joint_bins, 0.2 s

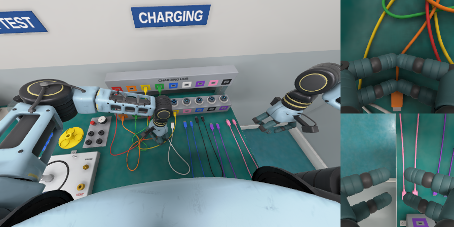R joints 88 106 -87 131 95 -100 -64, 269 -405 919, -20 0 -98, 0 100 0, 14, tips 19 -15 109, 19 15 109, -19 15 109, -19 -15 109. L joints 84 15 -109 104 86 -84 -52, 335 42 782, -12 22 -97, 79 61 4, 0, tips 19 5 110, 19 -6 110, -19 -6 109, -19 6 109. Torso joints 645. Base. Head -6 57. Camera 122 -9 1331, 53 -5 -84, -10 -100 0

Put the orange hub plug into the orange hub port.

128 128 128 128 128 128 128 32 128 128 128 128 128 128 128 128 128 128 128 128 136 138 125 145 132 130 132 0 128 128 128 128 129 127 128 130 127 128 126 127 128 128 128 128 128 128
